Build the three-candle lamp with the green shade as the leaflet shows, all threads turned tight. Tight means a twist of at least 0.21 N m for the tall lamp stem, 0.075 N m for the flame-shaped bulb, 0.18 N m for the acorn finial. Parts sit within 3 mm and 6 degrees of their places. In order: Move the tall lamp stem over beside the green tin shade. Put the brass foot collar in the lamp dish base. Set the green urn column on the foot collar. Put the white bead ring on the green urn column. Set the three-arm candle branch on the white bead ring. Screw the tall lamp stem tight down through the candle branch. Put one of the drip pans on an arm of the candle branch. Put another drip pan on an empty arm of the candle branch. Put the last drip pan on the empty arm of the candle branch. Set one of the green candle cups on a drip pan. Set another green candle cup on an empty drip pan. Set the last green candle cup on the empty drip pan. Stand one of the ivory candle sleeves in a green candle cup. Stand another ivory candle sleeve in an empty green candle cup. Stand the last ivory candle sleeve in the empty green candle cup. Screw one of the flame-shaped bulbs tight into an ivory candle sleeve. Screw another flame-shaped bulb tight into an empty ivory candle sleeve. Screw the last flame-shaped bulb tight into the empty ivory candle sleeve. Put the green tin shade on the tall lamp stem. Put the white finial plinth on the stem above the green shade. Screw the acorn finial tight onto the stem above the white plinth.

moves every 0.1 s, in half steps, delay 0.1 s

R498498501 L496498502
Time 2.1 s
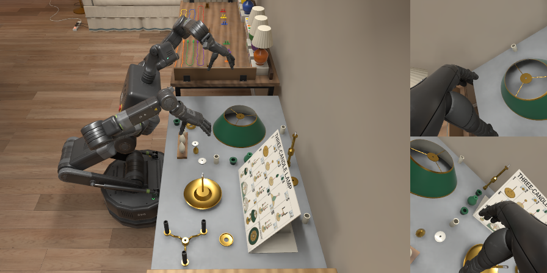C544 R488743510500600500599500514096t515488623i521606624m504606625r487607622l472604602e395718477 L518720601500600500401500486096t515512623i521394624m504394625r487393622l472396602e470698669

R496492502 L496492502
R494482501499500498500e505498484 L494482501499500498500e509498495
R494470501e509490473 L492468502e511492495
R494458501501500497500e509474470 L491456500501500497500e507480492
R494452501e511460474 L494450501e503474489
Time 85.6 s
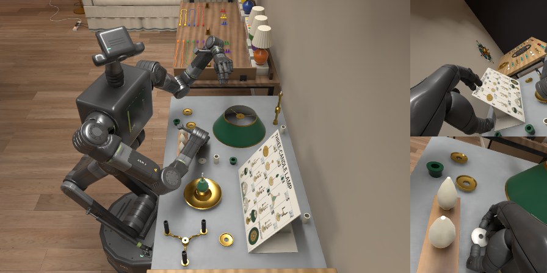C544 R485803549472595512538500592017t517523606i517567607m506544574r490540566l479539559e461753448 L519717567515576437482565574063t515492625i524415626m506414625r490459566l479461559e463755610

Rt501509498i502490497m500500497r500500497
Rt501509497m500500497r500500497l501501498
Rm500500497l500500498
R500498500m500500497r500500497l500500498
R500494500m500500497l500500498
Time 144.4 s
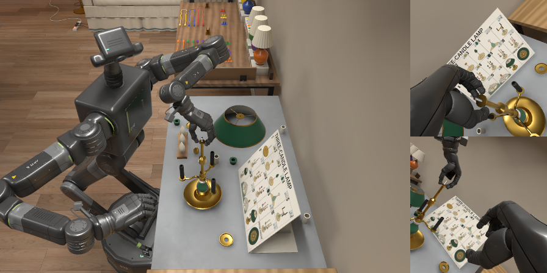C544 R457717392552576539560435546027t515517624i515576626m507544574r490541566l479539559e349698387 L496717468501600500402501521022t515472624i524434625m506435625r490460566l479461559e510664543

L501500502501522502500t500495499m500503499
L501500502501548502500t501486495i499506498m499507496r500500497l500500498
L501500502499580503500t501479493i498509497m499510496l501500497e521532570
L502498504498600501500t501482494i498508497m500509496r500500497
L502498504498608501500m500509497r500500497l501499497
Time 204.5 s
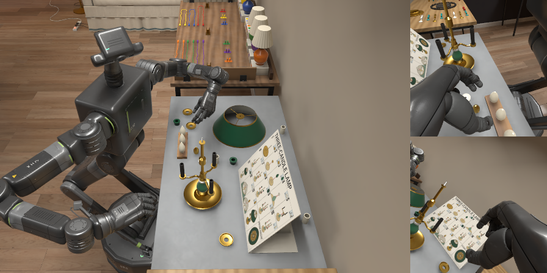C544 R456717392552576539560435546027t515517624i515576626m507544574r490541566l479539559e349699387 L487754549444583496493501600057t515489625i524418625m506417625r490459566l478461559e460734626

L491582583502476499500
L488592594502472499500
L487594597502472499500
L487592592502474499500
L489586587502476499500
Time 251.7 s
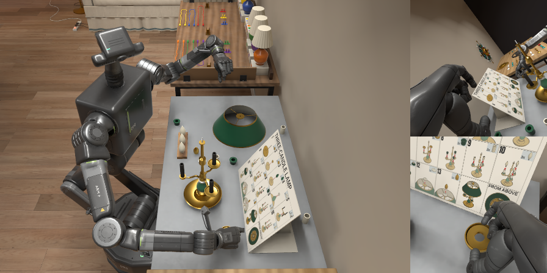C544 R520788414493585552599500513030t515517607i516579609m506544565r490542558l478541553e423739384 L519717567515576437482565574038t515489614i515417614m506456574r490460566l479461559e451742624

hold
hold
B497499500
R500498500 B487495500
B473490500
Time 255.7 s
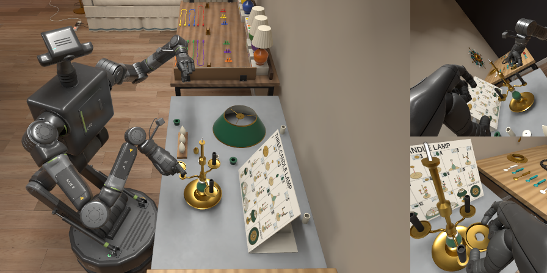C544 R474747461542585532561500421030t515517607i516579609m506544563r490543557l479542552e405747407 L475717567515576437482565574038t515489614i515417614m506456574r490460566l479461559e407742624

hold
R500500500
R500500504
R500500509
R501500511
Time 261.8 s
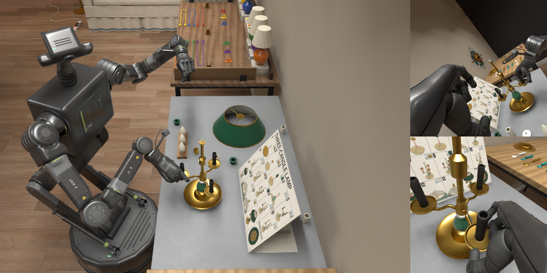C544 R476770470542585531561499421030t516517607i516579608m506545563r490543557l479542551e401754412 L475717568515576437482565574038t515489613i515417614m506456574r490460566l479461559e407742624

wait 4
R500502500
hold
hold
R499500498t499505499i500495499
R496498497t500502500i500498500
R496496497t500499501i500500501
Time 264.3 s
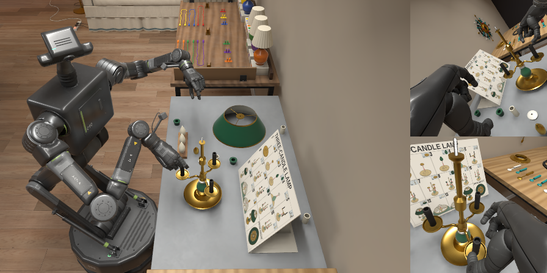C544 R476745470541586531561499421037t515511613i515583614m506544574r490540566l479539559e410747413 L490735555524587457457550575044t515493621i515412622m506456574r490460566l479461559e408739626

R491406462491486500500e524436468 L562574441519464511500t499501500e564444507
R489422452488484499500e506430445 L553564450514470511500e565498478
R485428436486478498500e480414413 L558568450513468511500t500501500e569562442
R479432416482468496500e441398382 L568576440514462515500t499500500e578594408
R470446398478460493500e402418375 L575584432516458519500e584596383
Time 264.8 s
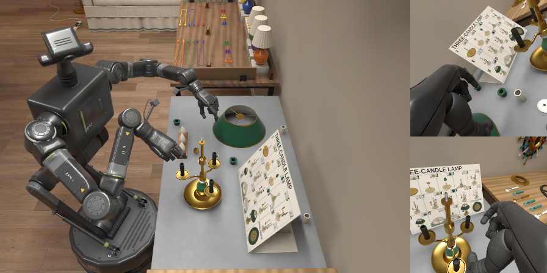C544 R473723458538588528573491432037t515511613i515583614m506544574r490540566l479539559e415728402 L506755542523595478430532564045t514495621i515412622m506456574r490460566l479461559e423733624

R463466389476456492500e369456390 L581588427517456520500t499500500e582582368
R457484390477456490500e346484411 L580590427515456521500t501500500
R450494395477454487500e325486426 L577588431514458522500
R441498402477454485500e309474443 L570580439510462520500
R433498409477454482500e297450465 L554562452508468516500
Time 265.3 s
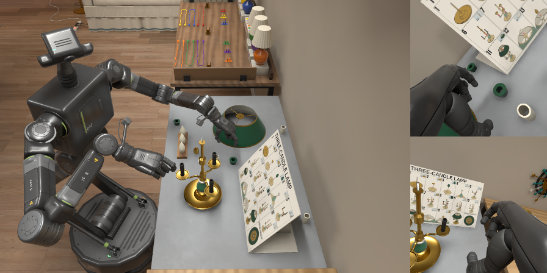C544 R463717429535591523591472470037t515511613i515583614m506544574r490540566l479539559e380716375 L527779525507600497407508536045t514494621i515412622m506456574r490460566l479461559e444752591

R430496421481456481500 L537542467505478511500
R437496438486464482500 L519522484503488505500
R446498451490470485500 L509510495501494502500
R449498459491472487500 L504506500
R451496462493476486500 L503502501498498501500
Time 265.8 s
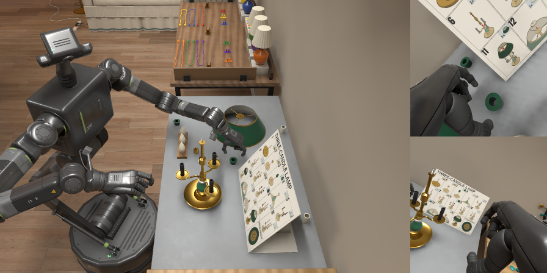C544 R447717411541588523590457506037t515511613i515583614m506544574r490540566l479539559e334697372 L534787519500600501402500522045t515494621i515412622m506456574r490460566l479461559e451753574

R454496463495478487500e432462530
R453498466495480487500e446498526 L500498500
R452498468495478487500e455522521
R442500467495472487500
R426500462494466483500
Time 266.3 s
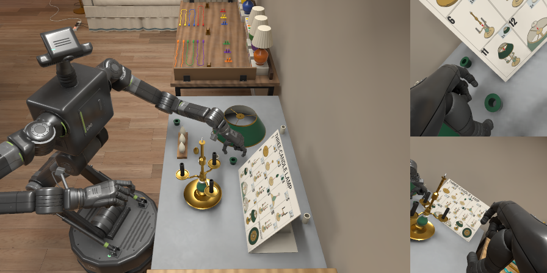C544 R434716401547584528581447525037t515511613i515583614m506544574r490540566l479539559e317689380 L534788518500600500402500522045t515494621i515412622m506456574r490460566l479461559e451753574

R418498459494464480500e457532526
R424498462496468479500e470542520
R441500472499474485500e480542513
R463500485500482491500e496530505
R484500495499490498500e500514500
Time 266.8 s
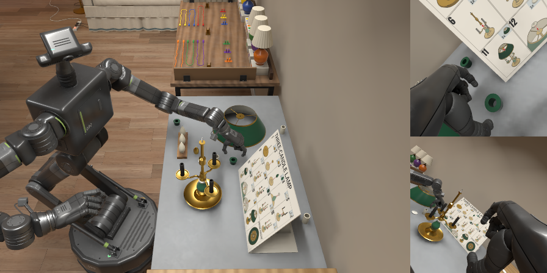C544 R416716392552577538562436545037t515511613i515583614m506544574r490540566l479539559e307698386 L534787518500600500402500522045t515494621i515412622m506456574r490460566l479461559e451753574

hold
hold
hold
hold
hold
hold
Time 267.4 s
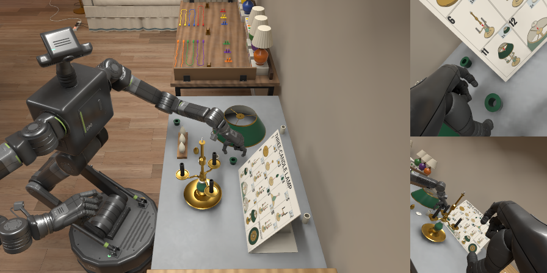C544 R415716391551577539560436547037t515511613i515583614m506544574r490540566l479539559e307700386 L534788518500600500402500522045t515494621i515412622m506456574r490460566l479461559e451753574

L502500504
R501496506 L503500505
hold
R502498504
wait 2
Lt499500500
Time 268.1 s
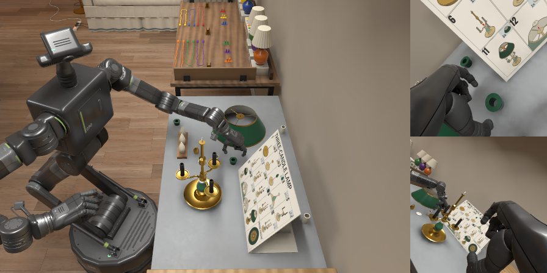C544 R415716392551577539560436547037t515511613i515583614m506544574r490540566l479539559e307700386 L534788519500600500402500522045t515494621i515412622m506456574r490460566l479461559e451753574

Lt499501500i501499500m500500501
Lt500505502i502494502m499499514
Lt501510503i505488503m499487535
Lt502514502i505488503m499457547
Lt502512500i506490500m501446535
Lt500508499i504495499m501453515
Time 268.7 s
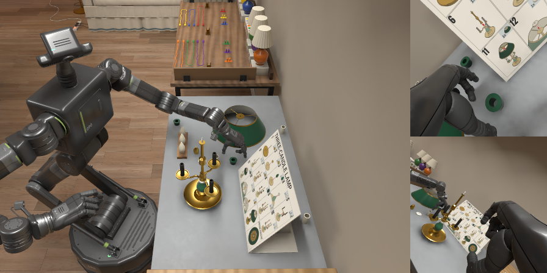C544 R415716392551577539560436547037t515511613i515583614m506544574r490540566l479539559e307700386 L534788519500600500402500522077t515507624i520398625m505431619r490460566l479461559e451753574

Lm501475501
Li501499500m501489500
Lm500496500
Lm500498500
hold
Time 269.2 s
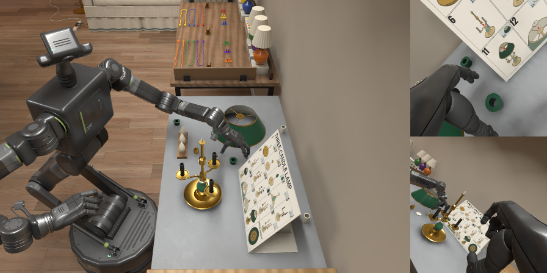C544 R415716392551577539560436547037t515511613i515583614m506544574r490540566l479539559e307700386 L534788519500600500402500522096t515512623i523394624m506394626r490460566l479461559e451753574

Lt500494502i500501501m500501500
L499502498t500488502i500507501m500507500
L496504493t500484501i500512501m500512500
L495508489i500510500m500511500
L495510491t500492500m500512500
L497514495t500490500i501507499m500512500
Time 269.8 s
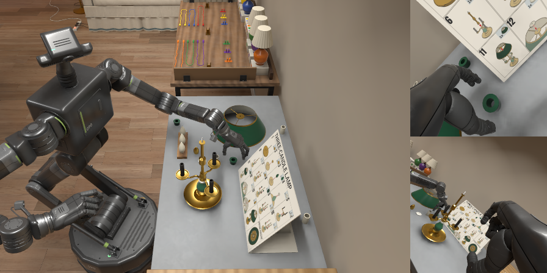C544 R415716392551577539560436547037t515511613i515583614m506544574r490540566l479539559e307700386 L534789517500600500402500522076t515497625i523407626m506404625r490460566l479461559e451754573

L499514498t500493500i501510500m500512500
L498514501t500491500i500511500m500511500
L499516503t500497500i500510500m500505500
L501520502t500498500i500505500m500504500
L501522502t500498500i500503500
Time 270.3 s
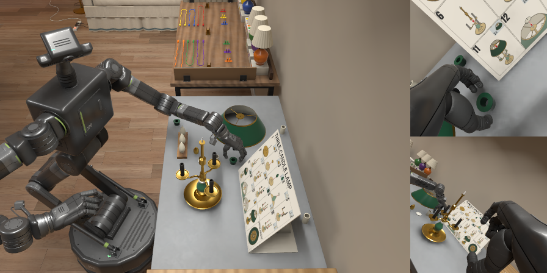C544 R415716392551577539560436547037t515511613i515583614m506544574r490540566l479539559e307700386 L533793516500600500402500522050t515486625i524420626m506421626r490460566l479461559e449755572

L500520500t500497499m500503499
L500514500t500500499m500501500
Lt500499500
L501502502
hold
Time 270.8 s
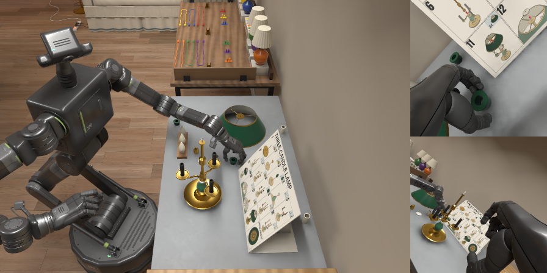C544 R415716392551577539560436547037t515511613i515583614m506544574r490540566l479539559e307700386 L533797516500600500402500522046t515484624i524423626m506423625r490460566l479461559e449756572

hold
hold
Lt500496500i500505500m500505500
L499498503500502500500t500495500
L499498503500500500500t500495500i500506500m500505500
L501500502500498500500t500496500i500506500m500505500
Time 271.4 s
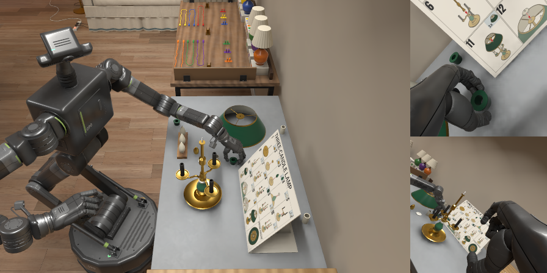C544 R415716392551577539560436547037t515511613i515583614m506544574r490540566l479539559e307700386 L533797516500600500403500522037t515480625i524427626m506428625r490460566l479461559e449756572

Lt500496500i500506500m500505500
Lt500495500i500506500m500505500
Lt499500500i500501500m500506500
Lt500495499i499503499m500502499
Lt501488497i499505498m500504498r500500498l500500498
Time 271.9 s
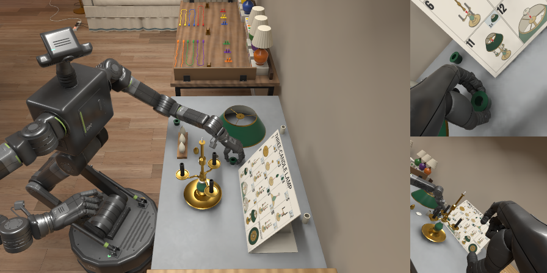C544 R415716392551577539560436547037t515511613i515583614m506544574r490540566l479539559e307700386 L533797516500600500402500521030t515478625i524432626m506433626r490460566l479461559e449756571

Lt501483496i499507498m500505497r500500497
Lt501485496l501500497
L501496502t501485496i499508498m500507497r500500497
L501494502i499509498r500500497l501499498
L501486502l500500498
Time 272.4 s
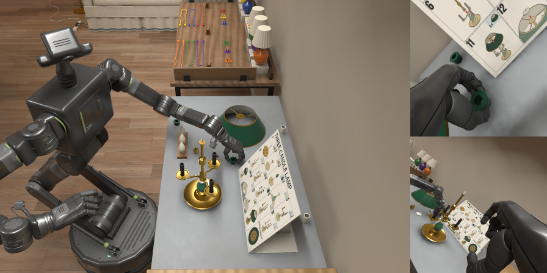C544 R415716392551577539560436547037t515511613i515583614m506544574r490540566l479539559e307700386 L533797516500600500402500521028t515476624i524433625m506433625r490460563l479460557e449756572

L498476501t501485497r500500497l500500498
L496460502500502500500t501484496m500507498l500500498
L493444504r500499497l500499498
L477432507500504500500l500499498
L454428515500506500500
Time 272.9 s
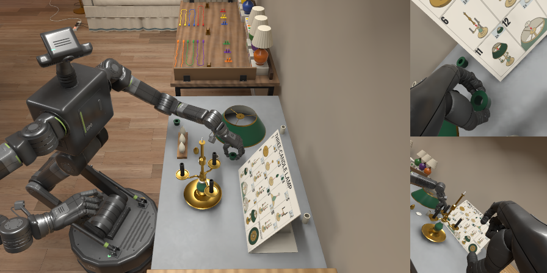C544 R415716392551577539560436547037t515511613i515583614m506544574r490540566l479539559e307700386 L532787517500600500403500522028t515476624i524433625m506433625r490459558l479459553e450755573

L428428521500510500500r500499498l500499498
L406426526500512500500
L393428524499514503500
L390428518499516503500t502484496r499498499e481488555
R501498502 L395428511501516502500
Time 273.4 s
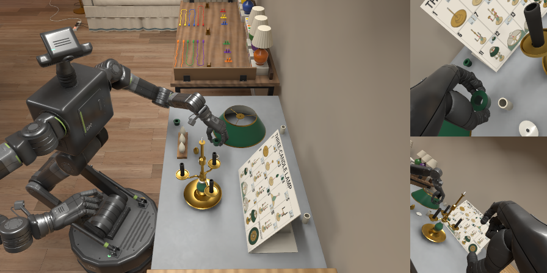C544 R415716392551577539560436547037t515511613i515583614m506544574r490540566l479539559e307700386 L510768522501600500405501532028t515476624i524433625m506433625r490458556l478458551e445754586

L404428502501516502500
L413426489500516504500
L426426475500516504500
L440430461501516502500e550460479
L450434447501516502500e566436480
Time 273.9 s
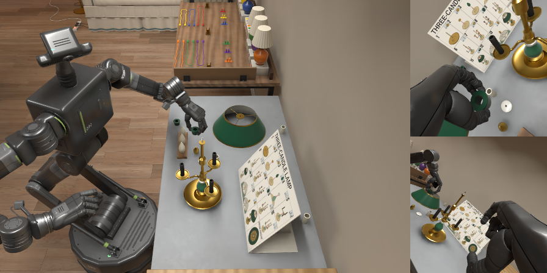C544 R415716392551577539560436547037t515511613i515583614m506544574r490540566l479539559e307700386 L486749519501600500411500545028t516476624i524433625m506433625r490457556l478458551e446750590

L462446434499516503500e568428474
L473460422499518503500e563430461
L483476410498516501500e556438447
L492488401498516501500e543462426
L500496394498516501500e528484411
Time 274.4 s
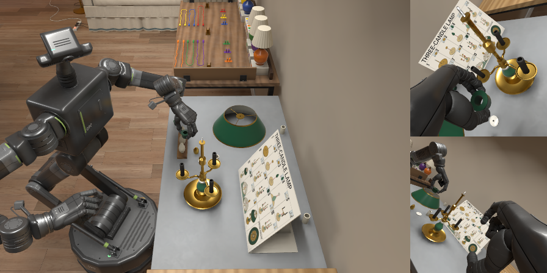C544 R415716392551577539561436547037t515511613i515583614m506544574r490540566l479539559e307700386 L478738498500600501418500558028t516476624i524433625m506433625r490457556l478458551e463733581

L505502392500516500500
L508512402500512500500
L508522419498510501500
L507522447497506499500
L504516473497504499500
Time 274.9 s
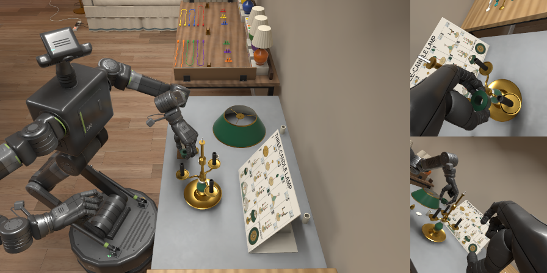C544 R415716392551577539561436547037t515511613i515583614m506544574r490540566l479539559e307700386 L479741475499600501425499566028t516476624i524433625m506433625r490457556l478458551e468731559

L503508492
hold
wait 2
L498500501
L496500500
L493502499
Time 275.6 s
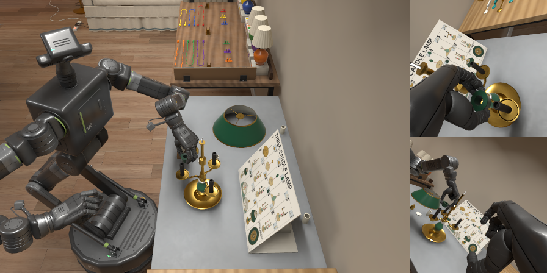C544 R415716392551577539560436547037t515511613i515583614m506544574r490540566l479539559e307700386 L480743471500600500426500568028t516476624i524433625m506433625r490457556l478458551e467733557

L491504500498500501500
L491504500
L493504499
L493506499
L494508501498500501500
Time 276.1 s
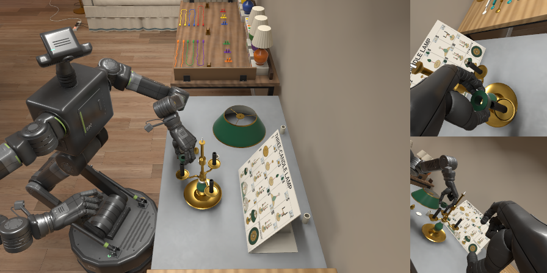C544 R415716392551577539560436547037t515511613i515583614m506544574r490540566l479539559e307700386 L477744470499600499426500568028t516476624i524433625m506433625r490457556l478458551e467734557

L496508500
L496506500498500501500
L496506500
L498506501
L501506502
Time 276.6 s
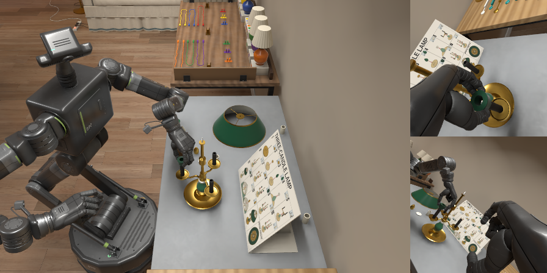C544 R415716392551577539560436547037t515511613i515583614m506544574r490540566l479539559e307700386 L476746470499600498427500568028t516476624i524433625m506433625r490457556l478458551e466735557

L502506504
hold
L501502502
L501502502
L501502502
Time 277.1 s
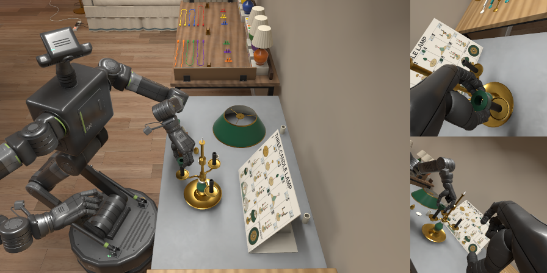C544 R415716392551577539560436547037t515511613i515583614m506544574r490540566l479539559e307700386 L476748470499600498427500568028t516476624i524433625m506433625r490457556l478458551e465736557

L501502502
L501502502
L501504502
L501504502
L501506502
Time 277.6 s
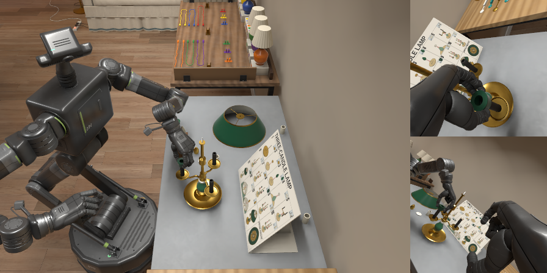C544 R415716392551577539560436547037t515511613i515583614m506544574r490540566l479539559e307700386 L476749470499600498427500568028t516476624i524433625m506433625r490457556l478458551e465737558

L501506502
L501504502
L501502502
hold
hold
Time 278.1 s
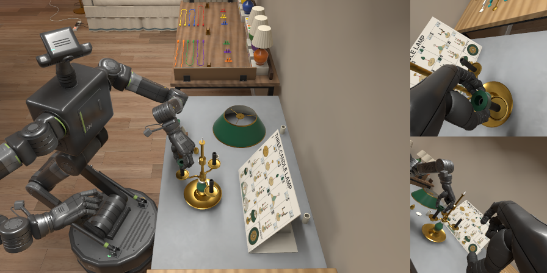C544 R415716392551577539560436547037t515511613i515583614m506544574r490540566l479539559e307700386 L476750470499600498427500568028t516476624i524433625m506433625r490457556l478458551e465737558

hold
L501500502
L501502502
L501510502
L501518502
L501526502
L501530502
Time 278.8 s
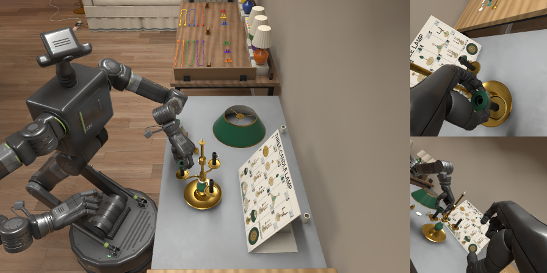C544 R415716392551577539560436547037t515511613i515583614m506544574r490540566l479539559e307700386 L476753470499600498427500568028t516476624i524433625m506433625r490457556l478458551e464739559

L502534504
L501534502
L501530502
L501526502
L501520502
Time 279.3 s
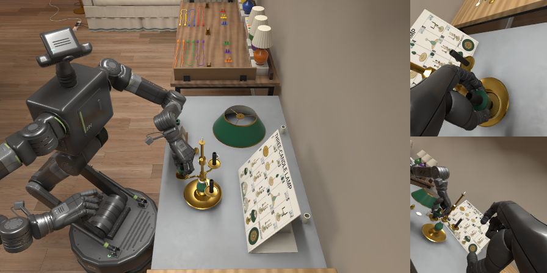C544 R415716392551577539560436547037t515511613i515583614m506544574r490540566l479539559e307700386 L476761470499600498427500568028t516476624i524433625m506433625r490457556l478458551e461743561

L501514502
L501506502
L501502502
L501502502
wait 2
Lt500492499i499505499m500504499
L501502502501502502500t500501500i500501500m500501500
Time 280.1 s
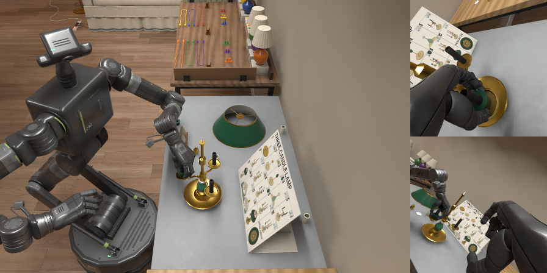C544 R415716392551577539560436547037t515511613i515583614m506544574r490540566l479539559e307700386 L476764470499600498427501568027t516476624i524433625m506433625r490457556l478458551e460744562

Li500499500m500499500
L501502502500498500500t500501500i500498500m500498500
Lt500501500i500497500m500497500
Lt500502500i500497500m500497500
Lt500504500i500494500m500495500r500502504l500501503
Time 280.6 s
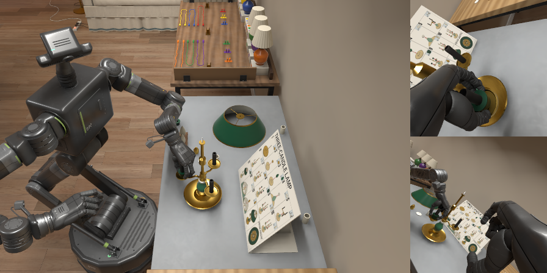C544 R415716392551577539560436547037t515511613i515583614m506544574r490540566l479539559e307700386 L476765470499600499426500568033t516478624i524431626m506431625r490457556l478458551e460744562

Lt500502500
Lm500497500r500502507l501502506
Li499499500r500500504l500501504e495508496
Lr500500504l500500503e479530486
Ll500500502e462550475
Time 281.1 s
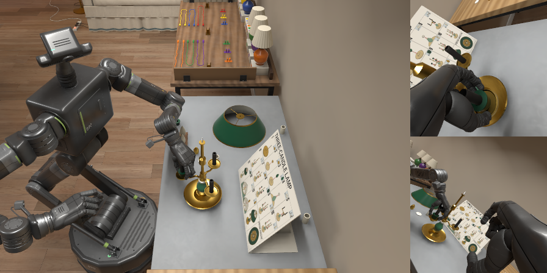C544 R415716392551577539560436547037t515511613i515583614m506544574r490540566l479539559e307700386 L476765470499600498426500568040t516481624i524425626m506426625r490459562l478460557e460745561

Lr500500502e454556467
Lr500500502e452554464
Ll501500501e456544467
Lr500501501
hold
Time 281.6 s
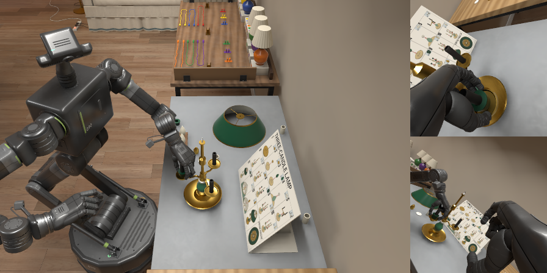C544 R415716392551577539560436547037t515511613i515583614m506544574r490540566l479539559e307700386 L476765470498600498426500568040t516481624i523425626m506426625r490459565l478460558e449758554

Ll500501501
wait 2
L501496502t499504500i500496500m500496500
L501490502
L501476502i500497500e516484496
L501460502e529470496
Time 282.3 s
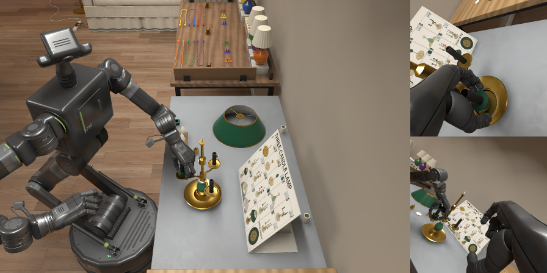C544 R415716392551577539560436547037t515511613i515583614m506544574r490540566l479539559e307700386 L476763470499600498426500568047t515484624i523422626m506423625r490460566l478461560e448758553

L501442502e535464489
L501428502e541452483
L501422502e546444485
L503424505e539448484
L506438515501502502500e527462491
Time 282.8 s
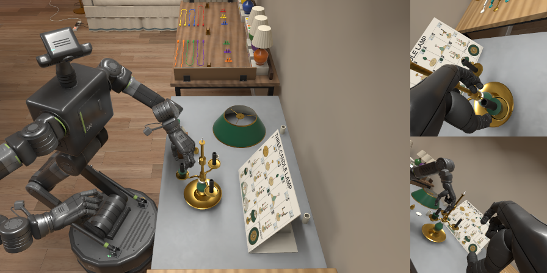C544 R415716392551577539560436547037t515511613i515583614m506544574r490540566l479539559e307700386 L476747470499600498426500568048t515485624i523422626m506422625r490460566l478461560e458747551

L507452526e523466513
L513472547500504500500e525464552
L518488565500506500500e521466584
L522496583500506500500e508480595
L523496592500506500500e492494594
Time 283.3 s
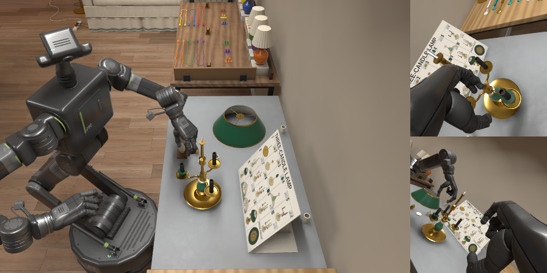C544 R415716392551577539560436547037t515511613i515583614m506544574r490540566l479539559e307700386 L479738481499600499429500570048t515485624i523422626m506422625r490460566l478461560e464738559

L521500597500508500500e483500594
L519500594500508500500
L518500596501508502500
L515498596500508500500
L511500596500508500500
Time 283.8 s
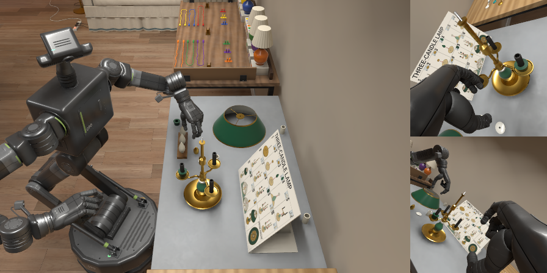C544 R415716392551577539560436547037t515511613i515583614m506544574r490540566l479539559e307700386 L484738506499600499434500575048t515485624i523422626m506422625r490460566l478461560e460736585

L507500596500508500500
L502500596500508500500
L498500596500506500500
L495504595503508501500e434476581
L490512593503508501500e424482575
